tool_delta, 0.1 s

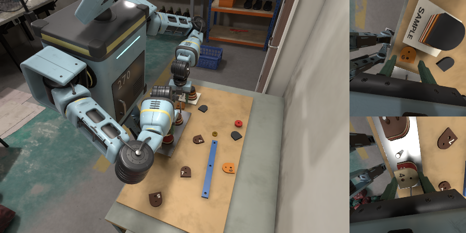R -67 737 607, 0 100 -1, 93 -1 -37, 55. L 3 780 847, -1 100 0, 98 1 -20, 58. Base. Camera 840, -3 73 68, 100 4 0

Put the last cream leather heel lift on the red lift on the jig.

R500500504500500500491 B500500500
